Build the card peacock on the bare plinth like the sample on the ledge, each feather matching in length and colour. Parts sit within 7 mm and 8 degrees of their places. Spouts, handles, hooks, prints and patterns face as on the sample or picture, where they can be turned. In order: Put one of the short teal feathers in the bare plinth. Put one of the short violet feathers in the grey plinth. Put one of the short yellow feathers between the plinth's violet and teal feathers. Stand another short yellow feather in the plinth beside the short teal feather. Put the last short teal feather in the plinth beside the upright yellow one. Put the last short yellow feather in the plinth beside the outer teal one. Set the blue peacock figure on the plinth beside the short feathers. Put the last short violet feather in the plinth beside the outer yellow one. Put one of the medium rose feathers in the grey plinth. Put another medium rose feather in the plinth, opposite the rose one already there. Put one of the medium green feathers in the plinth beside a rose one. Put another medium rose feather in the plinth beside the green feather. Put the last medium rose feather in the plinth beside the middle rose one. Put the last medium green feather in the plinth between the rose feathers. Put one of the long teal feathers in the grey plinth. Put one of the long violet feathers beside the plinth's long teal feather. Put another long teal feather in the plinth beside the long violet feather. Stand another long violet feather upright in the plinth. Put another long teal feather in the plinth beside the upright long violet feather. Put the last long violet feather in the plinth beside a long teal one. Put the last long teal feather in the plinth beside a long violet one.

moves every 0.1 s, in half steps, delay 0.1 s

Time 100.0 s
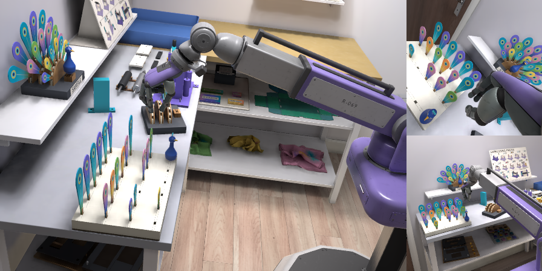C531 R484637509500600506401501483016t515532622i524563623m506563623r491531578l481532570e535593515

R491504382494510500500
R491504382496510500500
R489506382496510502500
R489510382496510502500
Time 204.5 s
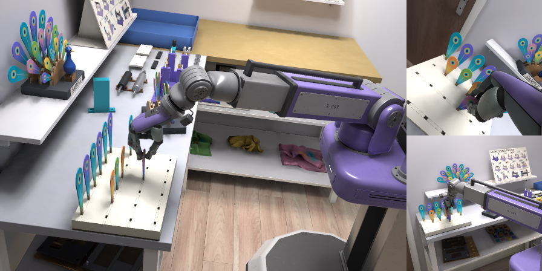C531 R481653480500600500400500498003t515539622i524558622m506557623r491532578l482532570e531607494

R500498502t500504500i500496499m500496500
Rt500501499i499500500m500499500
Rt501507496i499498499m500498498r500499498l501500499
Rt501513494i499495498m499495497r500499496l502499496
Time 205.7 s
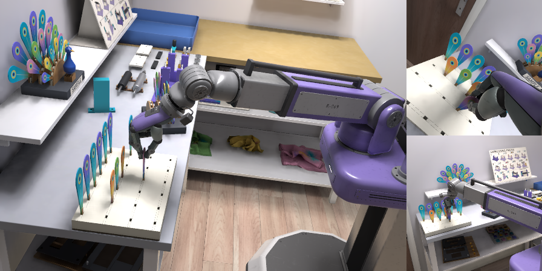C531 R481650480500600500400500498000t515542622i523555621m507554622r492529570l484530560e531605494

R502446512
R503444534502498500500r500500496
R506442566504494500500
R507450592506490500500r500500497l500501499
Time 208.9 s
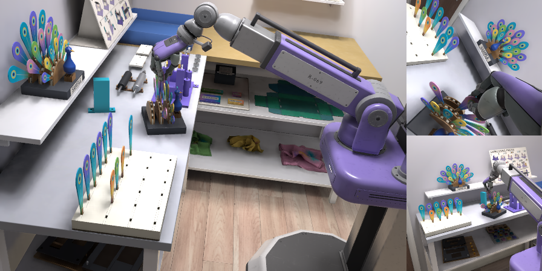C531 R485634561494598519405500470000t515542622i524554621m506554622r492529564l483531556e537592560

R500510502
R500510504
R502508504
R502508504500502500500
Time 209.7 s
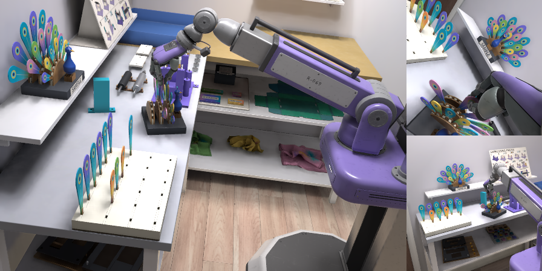C531 R485638562494598519404500472000t515542622i524554621m506554622r492529564l483531556e537595560

R502510504500502500500
R502508504
R502508502
R502506502
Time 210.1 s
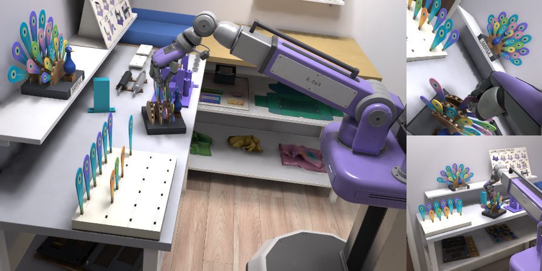C531 R485640562494598519404500473000t515542622i524554621m506554622r492529564l483531556e537597560

hold
R500498502
hold
hold
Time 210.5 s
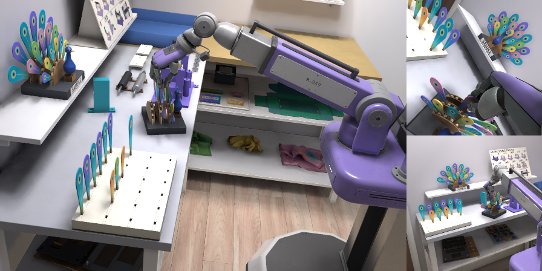C531 R485641562494598519404500473000t515542622i524554621m506554622r492529564l483531556e537598560

hold
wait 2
R502500500t501507497i499497499m500497498r500500499
R502500498t500501500i500499500m500499500r500500499
Rt500499500i500501500m500501500r499500500l499500500
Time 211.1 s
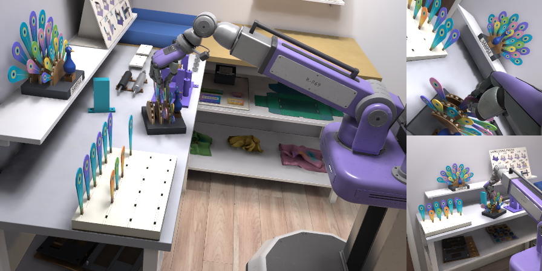C531 R485641562494598519404500473000t515542622i524554621m506554622r492529564l483531556e537598560

R502500498r499500500l500500499
Rt500500499i500501500m500501499r500500499l501500500
R502500498t500499500i500502501m500501500r501500500l501500500
Rt500496500i500505501m500505500
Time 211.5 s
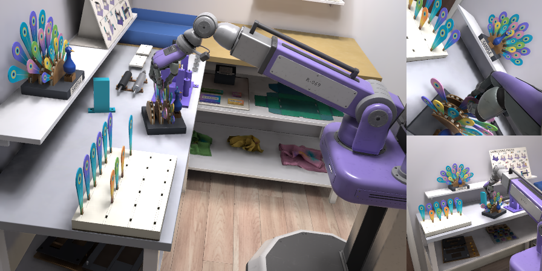C531 R485641562494598519404500473001t515540622i524556621m506556622r492529564l483531556e537598560

R502496498t500492500i500507502m500507501r500499505l500499505
R502480498t500494500r499501510l500500510
R504462496t500496500l500500509
R502448490l500501508
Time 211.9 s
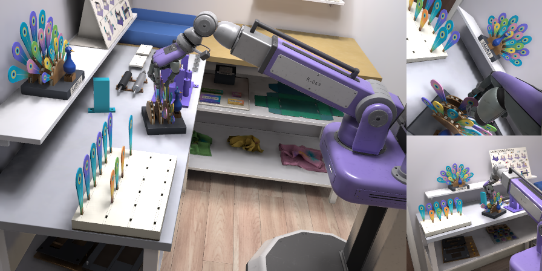C531 R485638561494598519404500473014t515533622i524562623m506562623r492529571l483531562e537597559

R499444476498502500500r500501503l500501505
R491454448496504500500r500501503l500502505
R484468418494504500500r500501503l500501502
R481484399492506500500l500501502
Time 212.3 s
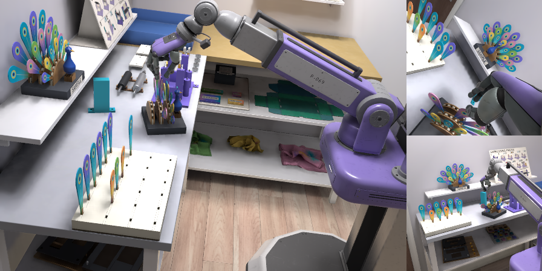C531 R483628551495598517403499475015t515533622i524563623m506563623r492531577l482532569e535588551

R479494391490508500500l500500502
R479500391488510500500
R479504393488510498500
R477504391488508498500
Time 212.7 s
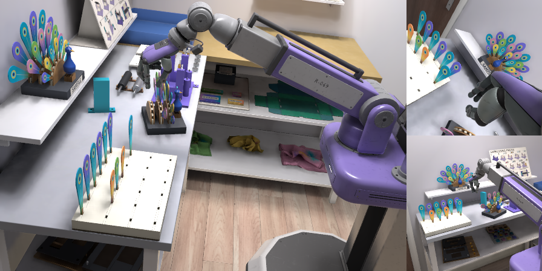C531 R478628528497599510402499482015t515533622i524563623m506563623r492531578l482532570e530587534

R477504393488508500500
R479502393486508500500
R479504393486510500500
R479506393488510500500
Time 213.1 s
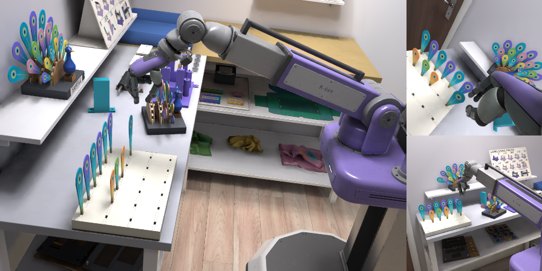C531 R474629509498600503401499487015t515533622i524563623m506563623r492531578l482532570e526587521

R479508393488510500500
R479512393488508500500
R479516395488508500500
R479526399488508500500
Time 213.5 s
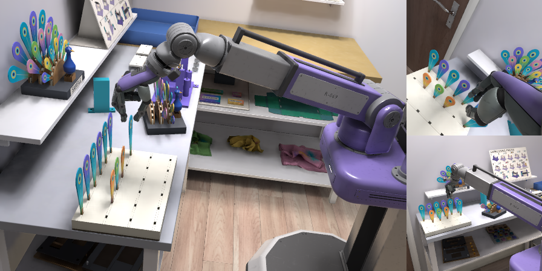C531 R469632486499600496400498494015t515533622i524563623m506563623r492531578l482532570e521589504

R482536409490508500500
R488542436492504500500
R493542458
R496532482498500500500
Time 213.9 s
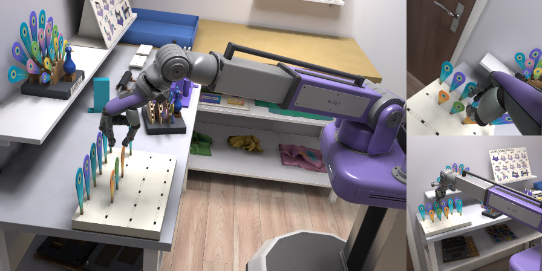C531 R466639469499599490400499498015t515533622i524563623m506563623r492531578l482532570e517595489

R500520492
R502508500
hold
hold
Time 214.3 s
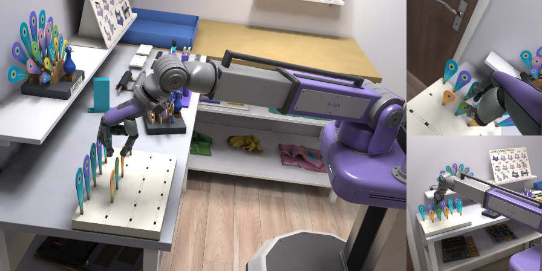C531 R465644467499599490400499498015t515533622i524563623m506563623r492531578l482532570e516599487

hold
hold
hold
R502496504
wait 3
R502510502
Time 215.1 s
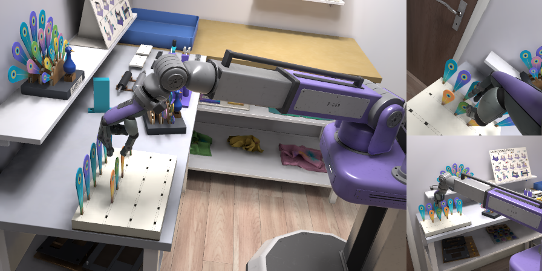C531 R465643468499599490400499498015t515533622i524563623m506563623r492531578l482532570e516599487

R502522502t500501500i500497499m500498500
R502536502t500505500i500494499m500495500
R500540502i500496499
R500532502i500499500m500495500
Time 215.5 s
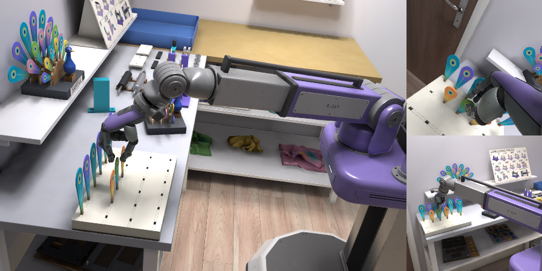C531 R466649468499599490400499498009t515535622i524559622m506560623r492531578l482532570e516603487

R502520502t500504500i500498500m500495500
R502508502i500495499m500495500
Rt500504500m500495500
Rt500504500i499495499
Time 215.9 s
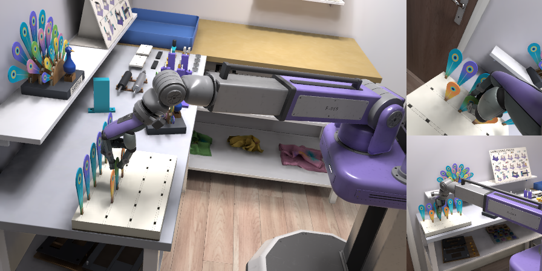C531 R465653468499599490400499498001t515539622i524556621m506554623r492531578l482532570e517608487

Rt500504498i499498499m500499499
Rt501510496i499496499m500496498r500499496l501500498
Rt502515493i498494498m499493496l502499496
Rr500499496
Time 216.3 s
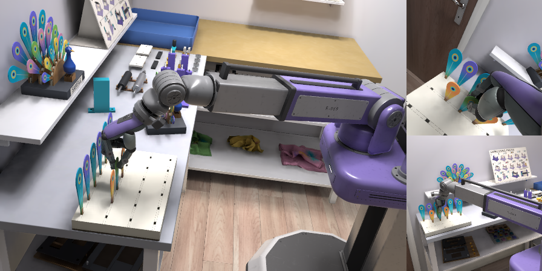C531 R465653468499599490400499498000t515541622i524554621m507553623r492531576l482532568e516608487

Rt502515494i498493498m499492496r500499496l502499496
Rt502514494r500499496l501499496
R502496502r500499496l501499496
R502494500r500499496l501499496
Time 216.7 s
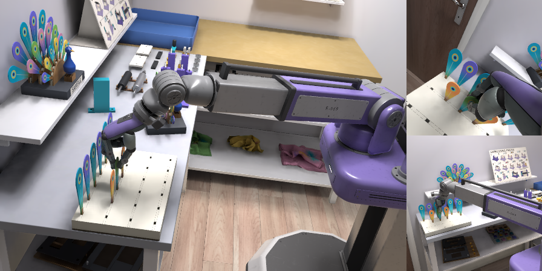C531 R465653468499599490400499498000t515541622i523553621m506553623r492530572l483530564e516608487

R502484500r500499496l501500497
R502470502i499494498r500499496
R502452502r500499496l500501498
R502438502
